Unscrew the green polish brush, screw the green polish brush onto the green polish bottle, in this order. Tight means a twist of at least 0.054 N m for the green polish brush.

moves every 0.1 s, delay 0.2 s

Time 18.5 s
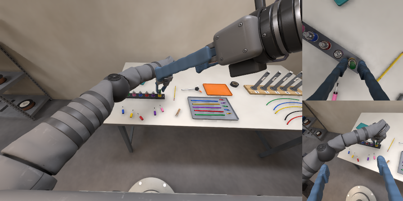C548 R518538315455569557586516549124e617530303 L516637402492596527596500529026e463561325

L501500500500563500500
L501500500499564499500
L501500500500563499500
L501500499500561499500
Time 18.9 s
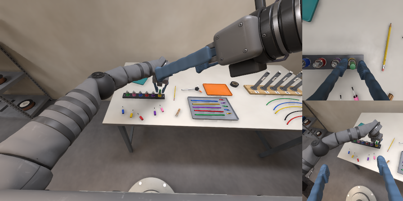C548 R518538315455569557586516549124e617531303 L515637402510596526592501462026e450562327

L500500500500551499500
L501500500500539499500
L501500499500525499500
L500500499500514500474
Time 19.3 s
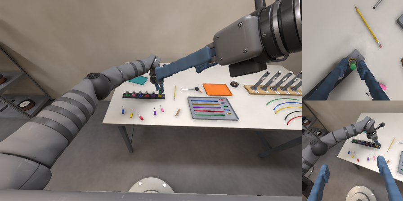C548 R518538315455569557586516549124e617530303 L516637402524596513547500412026e452563327

L499500500500507500500
hold
hold
hold
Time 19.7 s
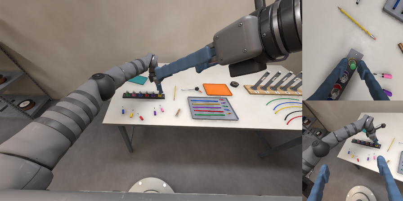C548 R518538315455569557586516549124e617530303 L516637402526596508531500405026e455563326

hold
L500500501500499500500
L500500501500492500500
L500499501500482500500
